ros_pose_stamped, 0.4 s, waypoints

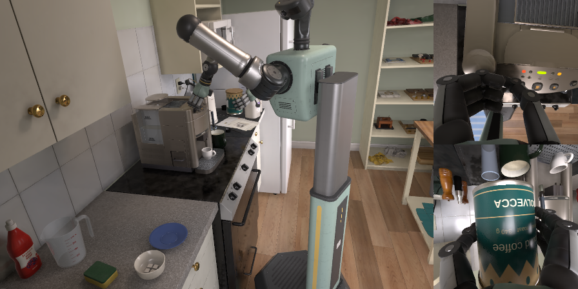R 575 -178 277, 65 64 -40, -70 71 -1, 92, tips 0 -55 145, 23 54 147, 0 55 146, -23 53 147. L 540 185 347, 40 17 -90, 39 -92 -1, 0, tips 0 -1 144, 23 -11 108, 0 -11 109, -23 -11 108. Base. Camera -552 1174 790, 64 -65 -41, -74 -67 -9
right_pose: {position: {x: 0.5745, y: -0.1780, z: 0.2766}, orientation: {x: -0.320, y: 0.775, z: 0.204, w: 0.506}}
right_gripper: {position: 0.0921}
right_thumb: {thumb_x: 0.0000, thumb_y: -0.0548, thumb_z: 0.1448}
right_index: {index_x: 0.0230, index_y: 0.0536, index_z: 0.1465}
right_middle: {middle_x: 0.0000, middle_y: 0.0550, middle_z: 0.1461}
right_ring: {ring_x: -0.0230, ring_y: 0.0530, ring_z: 0.1467}
left_pose: {position: {x: 0.5402, y: 0.1855, z: 0.3473}, orientation: {x: -0.955, y: -0.191, z: -0.221, w: 0.047}}
left_gripper: {position: 0.0000}
left_thumb: {thumb_x: 0.0000, thumb_y: -0.0013, thumb_z: 0.1438}
left_index: {index_x: 0.0230, index_y: -0.0107, index_z: 0.1084}
left_middle: {middle_x: 0.0000, middle_y: -0.0112, middle_z: 0.1086}
left_ring: {ring_x: -0.0230, ring_y: -0.0111, ring_z: 0.1083}
base: {forward: 0.0000, left: 0.0000, turn_left: 0.000}

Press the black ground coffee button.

right_pose: {position: {x: 0.5751, y: -0.1767, z: 0.2766}, orientation: {x: -0.320, y: 0.775, z: 0.204, w: 0.506}}
right_gripper: {position: 0.0773}
right_thumb: {thumb_x: 0.0000, thumb_y: -0.0169, thumb_z: 0.1400}
right_index: {index_x: 0.0230, index_y: 0.0311, index_z: 0.1458}
right_middle: {middle_x: 0.0000, middle_y: 0.0322, middle_z: 0.1456}
right_ring: {ring_x: -0.0230, ring_y: 0.0292, ring_z: 0.1455}
left_pose: {position: {x: 0.5379, y: 0.1857, z: 0.3516}, orientation: {x: -0.956, y: -0.190, z: -0.216, w: 0.053}}
left_thumb: {thumb_x: 0.0000, thumb_y: 0.0002, thumb_z: 0.1455}
left_index: {index_x: 0.0230, index_y: -0.0110, index_z: 0.1088}
left_middle: {middle_x: 0.0000, middle_y: -0.0118, middle_z: 0.1084}
left_ring: {ring_x: -0.0230, ring_y: -0.0115, ring_z: 0.1088}
base: {forward: 0.0001, left: 0.0000, turn_left: -0.001}
